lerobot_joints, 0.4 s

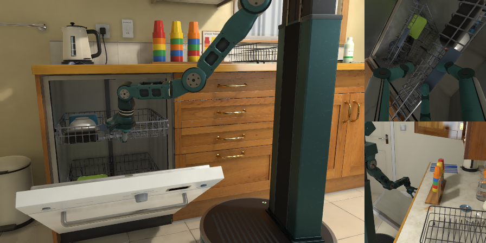R joints 12 32 57 -13 -80 59, 593 -239 616, 29 -77 -56, 19 -53 83, 56, tips 0 -36 152, 32 18 152, -31 18 152. Torso joints 485. Base. Camera 440 983 890, -10 -98 -19, -99 11 -1
{"j1.pos": 12.1, "j2.pos": 31.6, "j3.pos": 56.8, "j4.pos": -13.2, "j5.pos": -79.7, "j6.pos": 58.7, "grip.pos": 38, "thumb_x.pos": 0.0, "thumb_y.pos": -36.4, "thumb_z.pos": 152.1, "index_x.pos": 31.6, "index_y.pos": 18.3, "index_z.pos": 152.4, "middle_x.pos": -31.3, "middle_y.pos": 18.0, "middle_z.pos": 152.0, "t1.pos": 485.3, "forward.pos": 0.0, "left.pos": 0.0, "turn_left.pos": 0.0}

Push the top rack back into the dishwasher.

{"j1.pos": 23.4, "j2.pos": 38.8, "j3.pos": 39.5, "j4.pos": -14.1, "j5.pos": -61.9, "j6.pos": 42.5, "grip.pos": 40, "thumb_x.pos": 0.0, "thumb_y.pos": -36.2, "thumb_z.pos": 152.0, "index_x.pos": 31.6, "index_y.pos": 18.5, "index_z.pos": 152.4, "middle_x.pos": -35.5, "middle_y.pos": 20.6, "middle_z.pos": 153.0, "t1.pos": 485.3, "forward.pos": 0.0, "left.pos": 0.0, "turn_left.pos": 0.0}
